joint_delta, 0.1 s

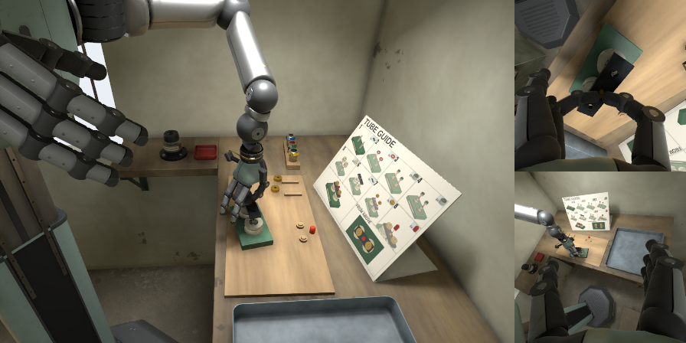R joints 95 58 -55 137 -64 11 -138, 439 -46 572, 35 71 -61, 82 -55 -17, 126, tips 0 -75 145, 23 74 147, 0 74 147, -23 74 147. L joints 83 76 -118 118 -59 -17 20, 350 392 108, 0 0 -100, 30 95 -1, 4, tips 0 13 129, 23 -79 145, 0 -9 131, -23 -78 145. Torso joints 925. Base. Camera 707 -227 695, -40 73 -56, 87 49 3

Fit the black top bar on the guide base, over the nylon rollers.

R500500500500500500499500 L491492498490511498494496t500492495i500500500m500512493r500500500 B500500500
